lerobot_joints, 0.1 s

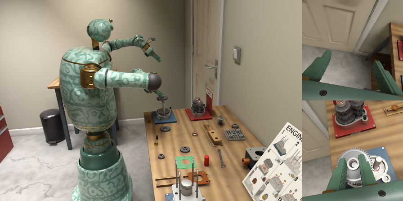R joints 91 7 -99 118 82 -129 -23, 453 22 153, 72 -2 -70, -3 -100 0, 23. L joints 46 96 -23 126 -123 72 16, 482 413 306, 70 -3 -72, -4 -100 -1, 79. Torso joints 298. Base. Camera 316 -1413 691, 4 93 -37, 100 -7 -6
{"right_j1.pos": 91.5, "right_j2.pos": 6.8, "right_j3.pos": -99.5, "right_j4.pos": 117.8, "right_j5.pos": 82.4, "right_j6.pos": -128.6, "right_j7.pos": -23.0, "right_grip.pos": 21, "left_j1.pos": 45.5, "left_j2.pos": 95.6, "left_j3.pos": -23.2, "left_j4.pos": 126.0, "left_j5.pos": -123.1, "left_j6.pos": 71.7, "left_j7.pos": 16.4, "left_grip.pos": 72, "t1.pos": 298.2, "forward.pos": 0.0, "left.pos": 0.0, "turn_left.pos": 0.0}

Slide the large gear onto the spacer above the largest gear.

{"right_j1.pos": 90.5, "right_j2.pos": 7.1, "right_j3.pos": -99.8, "right_j4.pos": 117.2, "right_j5.pos": 80.0, "right_j6.pos": -127.2, "right_j7.pos": -24.1, "right_grip.pos": 0, "left_j1.pos": 45.6, "left_j2.pos": 95.8, "left_j3.pos": -23.3, "left_j4.pos": 126.1, "left_j5.pos": -123.0, "left_j6.pos": 71.6, "left_j7.pos": 16.5, "left_grip.pos": 72, "t1.pos": 298.2, "forward.pos": -0.1, "left.pos": -0.2, "turn_left.pos": 0.0}
